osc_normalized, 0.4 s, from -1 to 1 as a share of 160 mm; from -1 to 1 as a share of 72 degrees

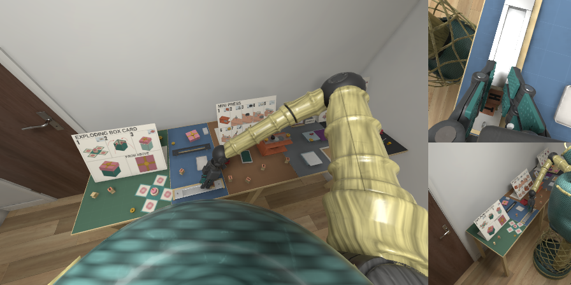R 440 56 60, -24 36 -90, 95 26 -16, 21. Base. Camera 126 1 819, 62 1 -78, 2 -100 0

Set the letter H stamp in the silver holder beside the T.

[-0.033, -0.012, -0.016, 0.031, -0.098, 0.001, 0.71, 0.000, 0.000, 0.000]
